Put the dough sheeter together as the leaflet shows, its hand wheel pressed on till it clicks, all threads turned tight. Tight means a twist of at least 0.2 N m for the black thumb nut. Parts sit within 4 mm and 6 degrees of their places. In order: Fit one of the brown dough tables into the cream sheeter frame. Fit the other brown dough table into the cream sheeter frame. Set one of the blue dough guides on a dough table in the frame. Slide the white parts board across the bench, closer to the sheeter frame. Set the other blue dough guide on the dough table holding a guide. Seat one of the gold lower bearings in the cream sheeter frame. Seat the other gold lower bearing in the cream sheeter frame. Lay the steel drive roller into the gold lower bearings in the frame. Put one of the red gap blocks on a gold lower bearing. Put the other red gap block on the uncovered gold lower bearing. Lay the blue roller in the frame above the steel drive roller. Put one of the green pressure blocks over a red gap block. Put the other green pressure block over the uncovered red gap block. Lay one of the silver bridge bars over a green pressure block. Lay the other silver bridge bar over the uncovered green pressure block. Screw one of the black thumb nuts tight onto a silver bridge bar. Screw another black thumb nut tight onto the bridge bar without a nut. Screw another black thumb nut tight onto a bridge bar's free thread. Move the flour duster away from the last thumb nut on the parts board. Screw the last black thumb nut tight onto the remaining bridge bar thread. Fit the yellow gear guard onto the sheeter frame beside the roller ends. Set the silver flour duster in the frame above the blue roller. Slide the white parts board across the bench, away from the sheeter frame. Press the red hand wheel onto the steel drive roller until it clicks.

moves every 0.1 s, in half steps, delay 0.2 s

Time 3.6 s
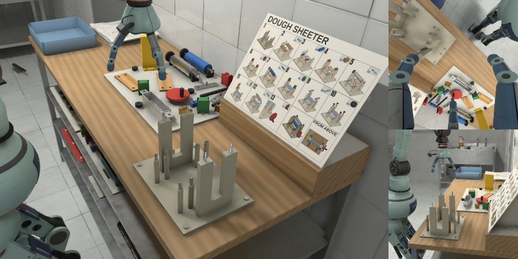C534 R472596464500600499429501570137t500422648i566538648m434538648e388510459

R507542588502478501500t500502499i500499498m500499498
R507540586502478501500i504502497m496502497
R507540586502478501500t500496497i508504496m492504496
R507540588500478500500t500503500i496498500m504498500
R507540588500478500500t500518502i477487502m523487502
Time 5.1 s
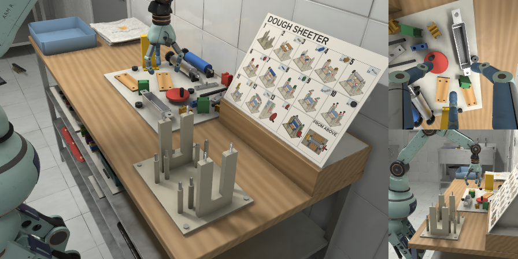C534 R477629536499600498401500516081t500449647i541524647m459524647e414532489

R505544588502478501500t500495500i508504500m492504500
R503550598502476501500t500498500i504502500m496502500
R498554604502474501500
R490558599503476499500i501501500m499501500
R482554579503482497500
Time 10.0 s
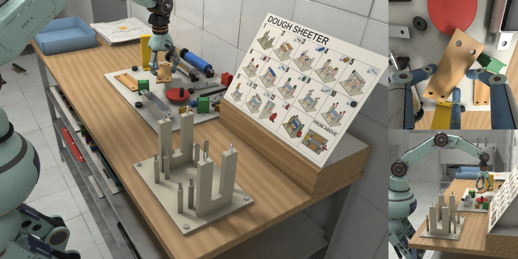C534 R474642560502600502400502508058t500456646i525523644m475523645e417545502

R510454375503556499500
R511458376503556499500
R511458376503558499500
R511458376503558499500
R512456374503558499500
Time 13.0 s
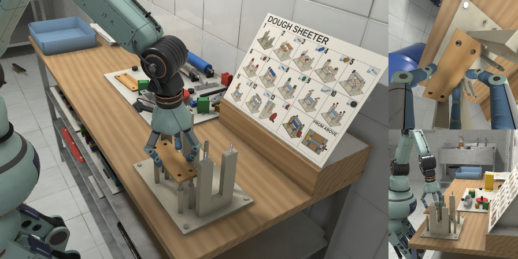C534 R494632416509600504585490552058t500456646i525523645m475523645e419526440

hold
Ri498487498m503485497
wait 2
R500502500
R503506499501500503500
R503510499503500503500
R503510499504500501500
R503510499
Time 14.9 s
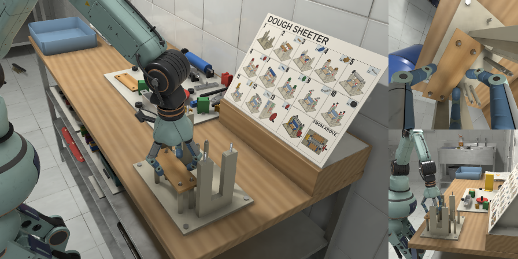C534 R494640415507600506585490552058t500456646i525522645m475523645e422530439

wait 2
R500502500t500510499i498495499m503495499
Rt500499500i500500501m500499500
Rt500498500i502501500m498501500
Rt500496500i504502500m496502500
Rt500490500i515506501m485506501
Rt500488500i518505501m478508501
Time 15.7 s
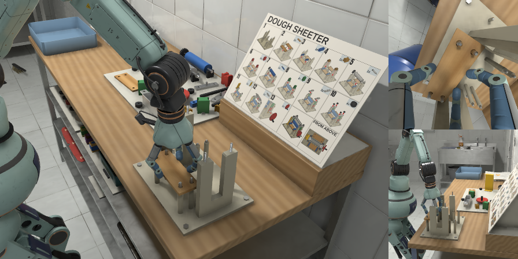C534 R494641415507600506585490552062t500454647i526523645m474524645e423530438

Rt500494500i516503501m482503501
Rt500501500m491500501
Rt500503500i505499501m498498501
hold
Rm500499500
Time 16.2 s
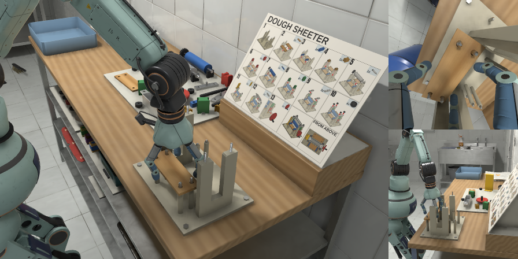C534 R494641415507600506585490552091t500447647i546527647m454527647e423530438

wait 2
R499480502
R500458504500502500500
R503432514503506497500
R507414526508510497500
R503418537508512497500
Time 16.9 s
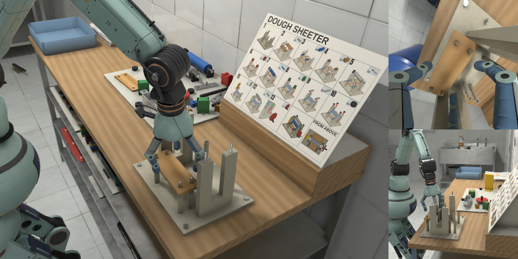C534 R495632417508599507586489550091t500447647i546527647m454527647e419527440

R494434545508512497500
R478452556506508496500
R464466572504504495500
R451480593500500494500
R446490608498498495500
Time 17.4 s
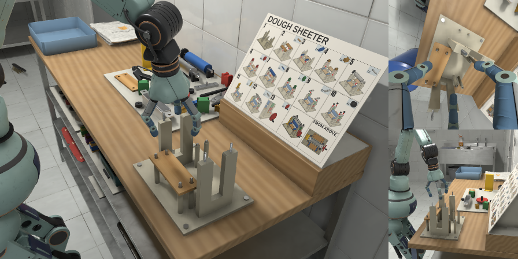C534 R491616431514598512589483542091t500447647i546527647m454527647e407518447

R445502616497496497500
R448512617496496499500
R454518619496494499500
R458522619496494500500
R460526622497494501500
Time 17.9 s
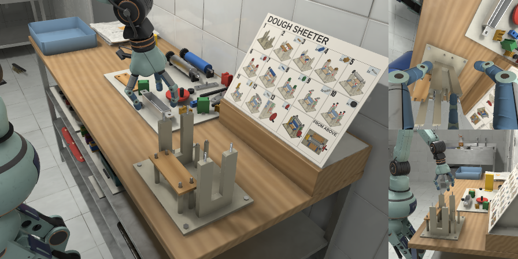C534 R477617462517598508587481545091t500447647i546527647m454527647e391512458

R464526621497494501500
R465526619497494501500
R465526619497492501500
R467526620497492503500
R466528622495494502500
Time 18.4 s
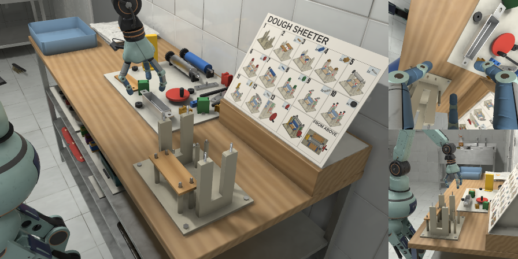C534 R467624495516598505584483551091t500447647i546527647m454527647e391512465

R466530622496494500500
R467528620497494501500
R467528620499494504500
R466530622497492503500
R467534620497494503500
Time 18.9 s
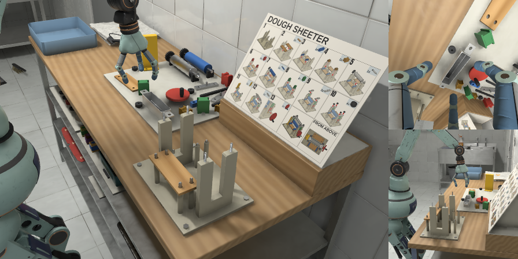C534 R457631528514599502582487556091t500447647i546527647m454527647e397518480

R465536619499494504500
R466542616500494506500
R466550611499496508500
R470560600502500511500
R473564586503502514500
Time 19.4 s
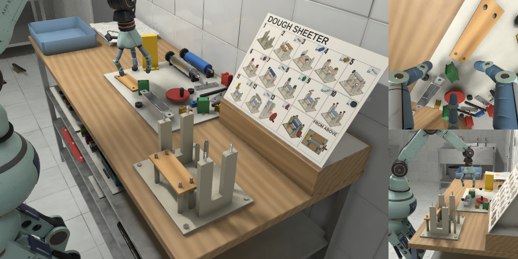C534 R447642560510600499579493561091t500447647i546527647m454527647e402532501

R480552559504502512500
R486536535503502508500
R495518518
hold
hold
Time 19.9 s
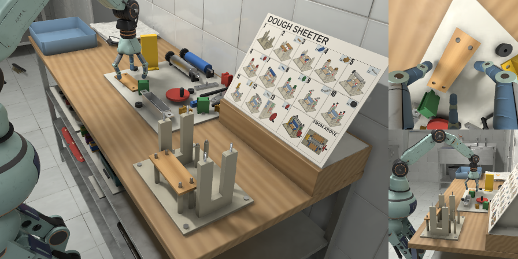C534 R442654575501600500581499559091t500447647i546527647m454527647e405544512

R501500498
hold
hold
R499518497
R497534497501498503500
R499534497
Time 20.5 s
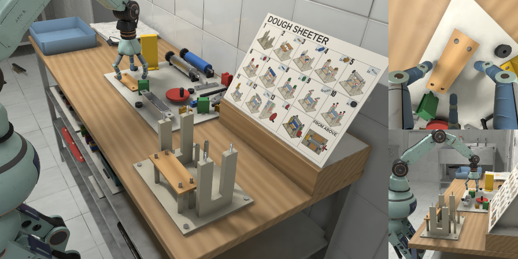C534 R442656575501600501581499559091t500447647i546527647m454527647e405544513

R500526500
R500514500
hold
Rt500505500i496498500m505497500
hold
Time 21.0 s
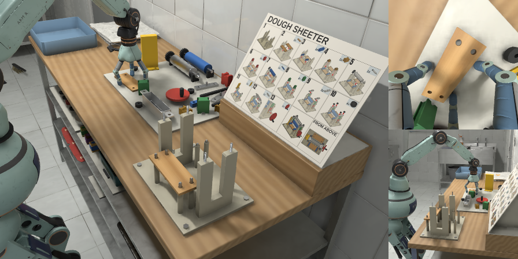C534 R442660575500600502580499560091t500447647i546527647m453527646e406547514

Rt500505500
Rt500505500
hold
Rt500505500i499500500m501500501
Rt500505500
Rt500505500
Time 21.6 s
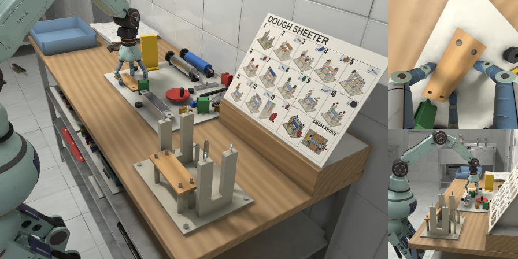C534 R442660575500600501580499560086t500454647i546526647m454527646e406547514

Rt500503499i495497500m505497500
Rt500509498i487492499m513492499
Rt500515497i479488497m521487497
Rt500516496i478488496m522487496
Rt500519496i481487496m521486496
Ri486487496
hold
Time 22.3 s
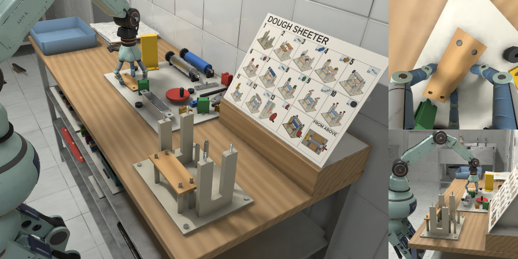C534 R442661575500600501580499560066t500456646i531524645m468524645e406547514

Ri491488497
hold
R498496499
R497476501
R497454503498508499500
R497432507496520499500
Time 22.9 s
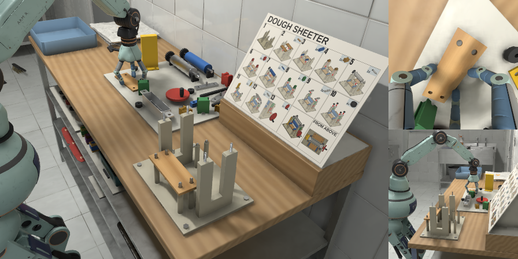C534 R442658575500600501580499560060t500457646i527523644m473523645e406546513

R499426502494528498500
R508438490493534495500
R523452468493542495500
R540462447495550496500
R554466422497558497500
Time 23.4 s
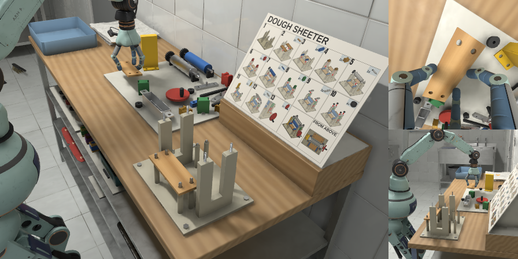C534 R444642573503600496593499535059t500456646i526523644m474523645e403539509

R564472407499564497500
R567480397499568497500
R569484394499568497500
R571484394501566498500
R571486394501566496500
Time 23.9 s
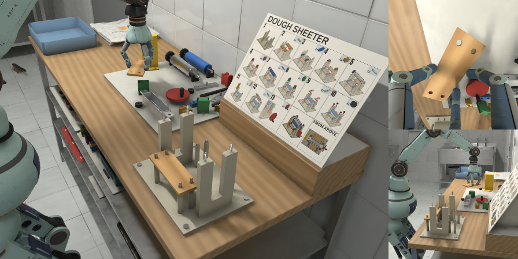C534 R459635550502600494598497482059t500457646i526523644m474523645e408531495

R569486394500566496500
R570486392499566497500
R571486392501566498500
R571488394501564498500
R571488392498566499500
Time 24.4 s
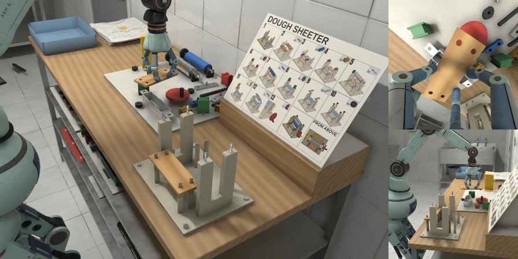C534 R478631521500600495569496427059t500457646i526523644m474523645e414528482

R571488394498566499500
R568486396499566497500
R569486394497566497500
R570488392496566499500i496489498m505487497
R571488392498564499500
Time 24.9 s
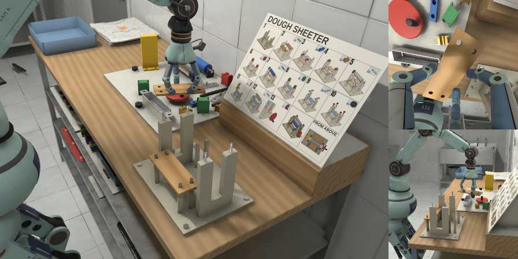C534 R497628491498600496512496401059t500457646i526523644m474523645e423531470

R571488392499566497500
R569488394497566497500
R566490390496566499500
R562492389496566499500
R551498395496560499500
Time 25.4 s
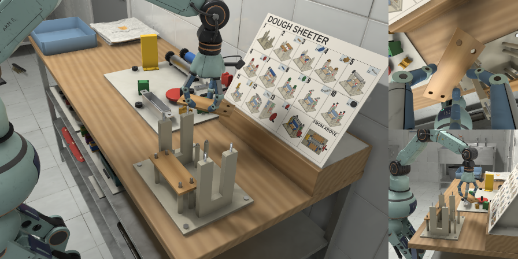C534 R516624462497600496452495412059t500456646i526523644m474523645e435542458

R532502412496548499500
R508508428496534500500
R486516441497524501500
R469524454497514501500
R458530465497506501500
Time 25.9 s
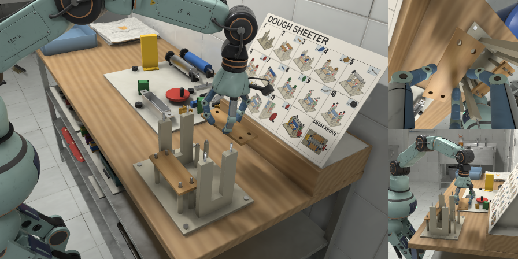C534 R524625437494600496418493443059t500456646i526523644m474523645e442551447

R464534477497502501500
R481536488
R495528496
R498514499
Ri496488498m504486497
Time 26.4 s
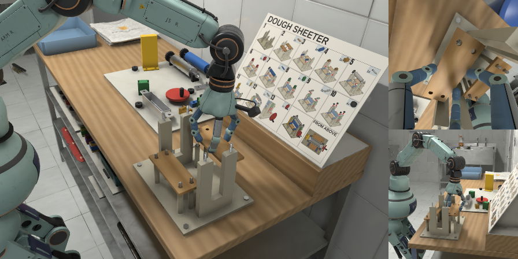C534 R517634430493600495415492448059t500456646i526523644m474523645e439546445

hold
hold
hold
R502502501
R501506503498500499500
R500508504
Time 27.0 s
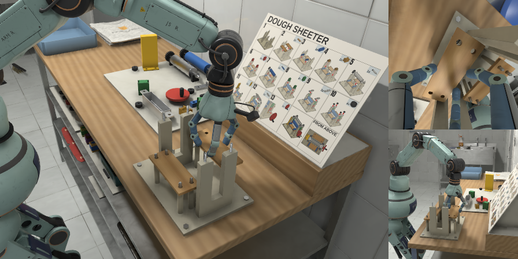C534 R517635430493600495415492447059t500456646i526523645m474523645e439546446

R500508504498502499500
R500510500
R500510500499500497500
R500510500
R500508500
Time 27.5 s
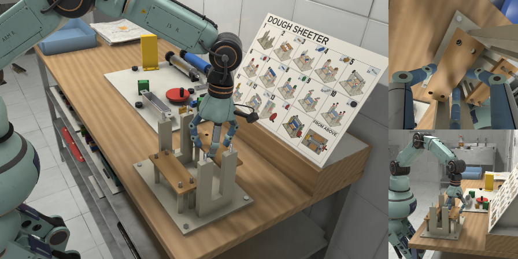C534 R517637430494600493415491448059t500456646i526523645m474523645e439547446

R500510500
R500510500
R500510500
R500508500
R500508500
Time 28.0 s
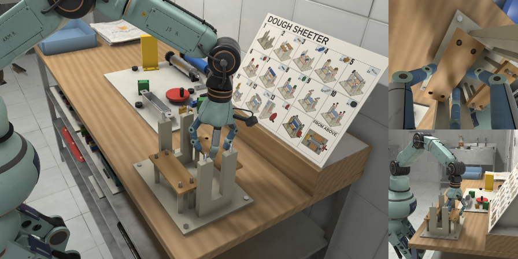C534 R517640430495600493415492448059t500456646i526523645m474523645e440547446

hold
R500500500
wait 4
Ri497487497m504485497
Rt500512498i496494498m504493498
Rt500503500i499498500m501498500
Rt500499500i501501500m499501500
Rt500496500i504502500m497502500
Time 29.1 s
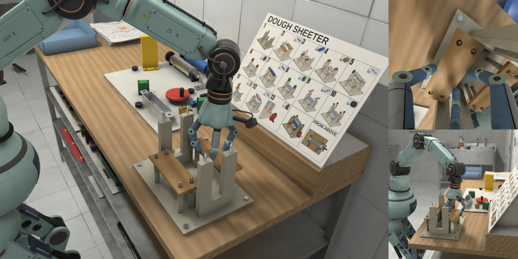C534 R517641430495600493415492448060t500456646i526523645m474523645e440548446

Rt500493500i509504501m491504501
Rt500487500i518506501m480507501
Rt500493500i516503501m483503501
Rt500498500i512501501
Rm496499500
Ri503499500
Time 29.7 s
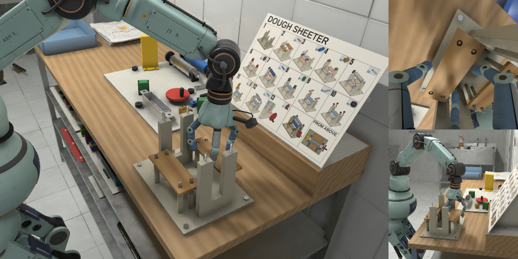C534 R517641430495600493415492448089t500445647i542528646m456528646e440548446

Rm499499501
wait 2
R500480500
R504462501499498502500
R513456509503492503500
R524462522505486504500t500501500i499499500
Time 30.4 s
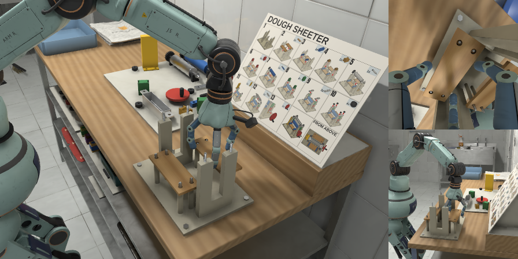C534 R517638430495600493415492448091t500446647i546527646m454527647e439547446

R534472539506476507500t500505500i494496500m506497500
R539484556508470507500t500504500i497498500m503498500
R528494566509468505500t500510499i487493499m513492498
R515500572507466503500t500504500i497499500m503498500
R502504578506466500500t500510499i487493498m512493498
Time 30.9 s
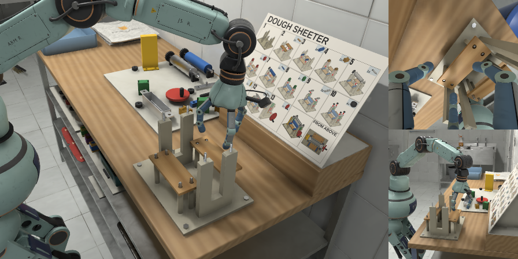C534 R524630440491600497427491432083t500450647i543524646m457525647e445556450

R494506583507466498500t500500501i500500501m500500501
R488506586508466497500t500504500i496497500m505497500
R483508588508466497500t500500501i501500501m500500501
R480508591507466498500t500502500i501500500m499500500
R479510593507466498500t500504500i499499500m501499500
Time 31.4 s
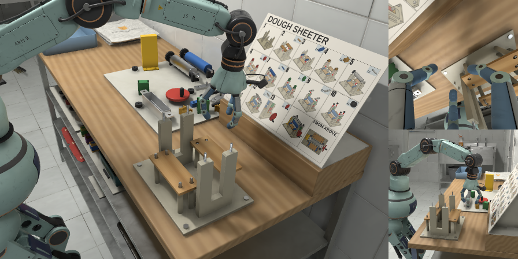C534 R524631463492600500453496412065t500458647i534520646m466520646e443553460

R479510593508466497500t500508498i491495498m510494497
R477510594506466496500t500504500i496498500m504498500
R477510594506466496500t500504500i496498500m504498500
R477510592506466496500t500513497i486492496m514492496
R477512592506466496500t500502500i500500501m500500501
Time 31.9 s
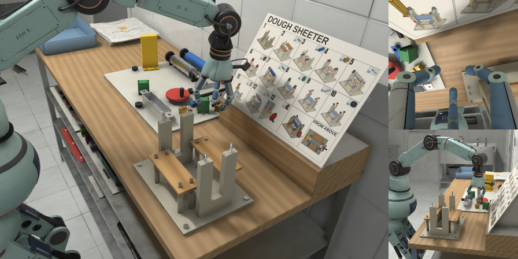C534 R518634488494600503484502401053t500464646i530517646m471517646e439550471

R476512589506466496500t500509498i489494497m511494497
R477514592506464496500t500499502i502502502m497502502
R478516590506464496500t500505499i493496498m508496498
R478524590506462496500t500499502i503502502m496502502
R479532582506462496500t500506499i493496498m507496498
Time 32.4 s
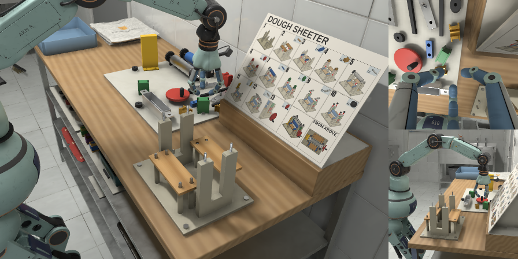C534 R512637514497600506518506402036t500473645i522513645m479512645e436551482

R484540558505466498500t500498501i504502502m495503502
R491544529504474500500
R500544506504482501500
R501542496502486501500
R502526494m499500500
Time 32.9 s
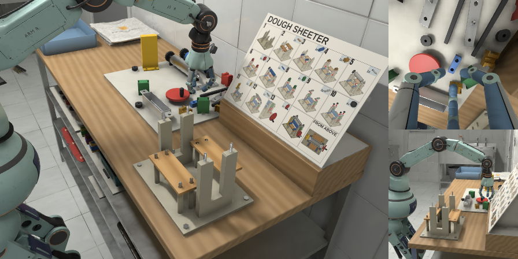C534 R508647529497600509546509412037t500473646i523513646m477513646e437557488

R501510498500498500500
hold
hold
hold
R501518498
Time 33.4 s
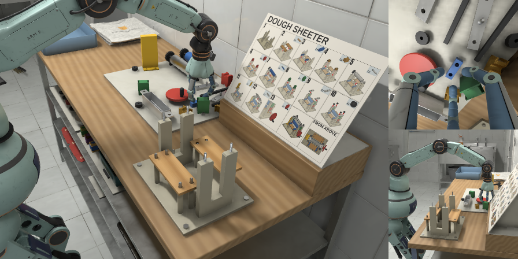C534 R508652529496600509550510414040t500472646i524514646m476514646e438559488

R501536498502500501500
R501538498
R500530500
R500516500
hold
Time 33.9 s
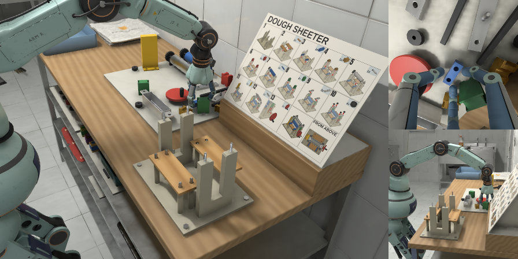C534 R508659528495599510550511414040t500472646i524514647m476514646e439562488

hold
Rt500504500i496498500m504498500
hold
Rt500504500i496498500m504498500
Rt500504500i496498500m504498500
Rt500504500i496498500m504498500
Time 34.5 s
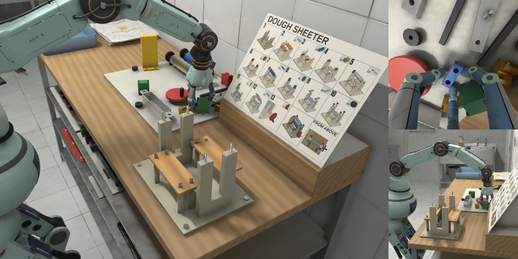C534 R508660528496599510550511414032t500476646i521512647m479512646e439562488

Rt500504500i496497500m504498500
Rt500499500i496497500m504497500
Rt500499500i498498500m504497500
Ri500500499m505497500
Rm505497500
